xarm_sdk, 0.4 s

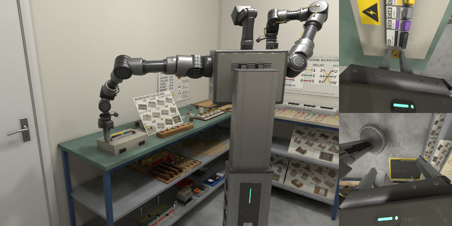R 418 -260 532, 0 0 -100, 90 -44 0, 110. L 172 785 87, 0 0 -100, -75 -66 0, 23. Base. Camera -1313 387 635, 97 1 -25, 1 -100 -1
right.set_servo_cartesian([417.6, -259.7, 531.9, -179.8, 0.1, 64.1])
right.set_gripper_position(850)
left.set_servo_cartesian([172.1, 784.8, 87.2, 179.9, 0.1, -48.7])
left.set_gripper_position(180)
base.move(0.0, 0.0, 0.0)

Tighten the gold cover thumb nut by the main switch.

right.set_servo_cartesian([417.6, -259.3, 532.0, -179.8, 0.1, 64.1])
left.set_servo_cartesian([172.3, 785.9, 87.0, 180.0, 0.1, -48.7])
left.set_gripper_position(295)
